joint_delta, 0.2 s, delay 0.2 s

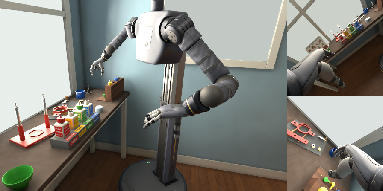R joints 69 123 -117 128 16 -31 85, 237 -531 1018, -1 -1 -100, 85 -53 0, 57, tips 15 11 124, 23 83 125, 7 82 125, -10 40 66, -21 39 59. L joints -36 32 46 109 96 -81 -72, 290 431 1015, 18 -19 -96, -65 72 -26, 96, tips 15 12 123, 21 -106 124, 4 -106 125, -13 -107 122, -28 -104 102. Torso joints 873. Base. Camera 667 908 1362, -49 -81 -33, -86 51 4

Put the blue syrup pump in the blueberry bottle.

R423616460354438872384499t499500500i500500500m500500500r500500499l500500500 L500500500501500500500500 B500500500
